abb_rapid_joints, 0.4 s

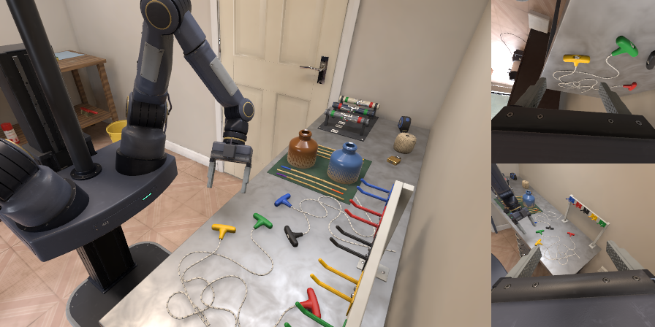R joints -8 -51 -11 114 19 66 107, 245 -244 474, 74 56 -38, 68 -63 38, 110. L joints -34 36 -65 124 71 61 35, 402 171 112, 25 -62 -75, 93 37 0, 88. Torso joints 515. Base. Camera 777 -297 601, -46 69 -56, 83 56 2
T_ROB_R: MoveAbsJ [-8.2,-50.9,-10.5,113.9,18.6,66.3,106.9], vmax, fine, tool0;
T_ROB_R: g_MoveTo 110.0;
T_ROB_L: MoveAbsJ [-33.9,36.0,-64.6,123.7,70.7,60.7,34.7], vmax, fine, tool0;
T_ROB_L: g_MoveTo 88.0;
Set_torso [515.3];
Set_base [0.0,0.0,0.0];

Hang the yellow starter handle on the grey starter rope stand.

T_ROB_R: MoveAbsJ [-8.3,-50.9,-10.5,113.8,18.6,66.4,107.0], vmax, fine, tool0;
T_ROB_L: MoveAbsJ [-31.5,44.2,-58.1,123.7,81.5,55.9,31.5], vmax, fine, tool0;
Set_torso [514.4];
Set_base [0.1,0.0,0.0];
